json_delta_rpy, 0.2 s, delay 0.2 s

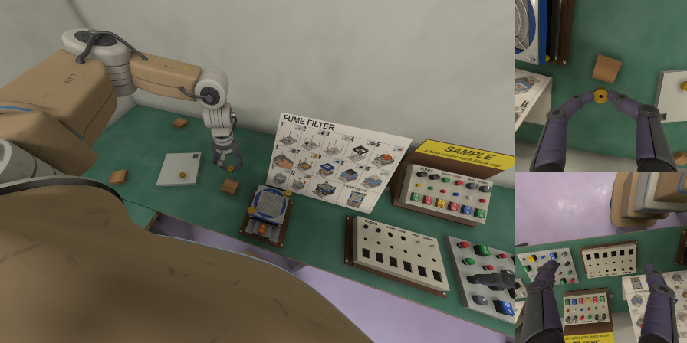R 271 -364 312, 0 0 -100, 0 100 0, 126, tips 0 -74 146, 0 74 147. L 366 303 125, 0 0 -100, -46 89 0, 17, tips 0 17 145, 0 -17 146. Base. Head 28 55. Camera 80 34 644, 50 27 -82, 47 -88 0

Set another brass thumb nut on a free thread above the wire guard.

{"right": {"position": {"x": 0.0, "y": -0.6, "z": -0.2}}, "left": {"position": {"x": 1.5, "y": -38.3, "z": 4.9}, "rotation": {"roll": -0.3, "pitch": -0.2, "yaw": 14.8}, "grip": 0.02}}
